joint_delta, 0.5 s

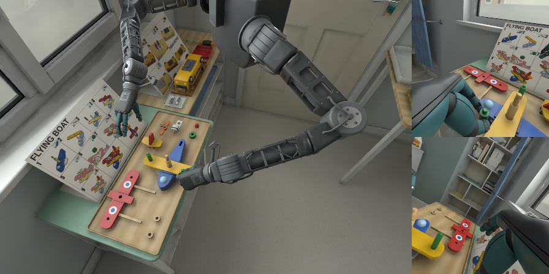R joints 85 21 -104 97 36 -32 65, 546 124 167, 17 28 -94, 68 67 32, 96, tips 15 -12 123, 23 106 124, 6 106 125, -10 41 66. L joints -51 68 29 115 97 -28 16, 431 382 109, 10 -64 -76, -99 -16 1, 5, tips 16 -32 124, 16 -59 125, 7 -45 62, -10 -43 56. Torso joints 267. Base. Camera 500 781 867, -23 -55 -81, -91 42 -3

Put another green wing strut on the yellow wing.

R500500500500499500500500t500500500i499500500m500500500r500500500 L534445477508552419361495t501489497i501510497m500500500r500500500 B500500500
